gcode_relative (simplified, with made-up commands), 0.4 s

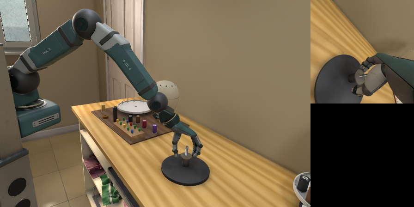R 272 -603 869, -19 -14 -97, 60 -80 0, 55, tips 15 11 124, 24 82 125, 7 82 126. Camera -417 -800 1308, 85 42 -32, 45 -89 3

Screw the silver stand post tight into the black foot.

G91 G1 X0.0 Y0.0 Z0.0 A0.0 B-0.1 C0.1 S45.2
M100 (thumb) -0.2 5.8 1.0
M100 (index) -0.2 -5.3 0.8
M100 (middle) 0.1 -5.4 0.4
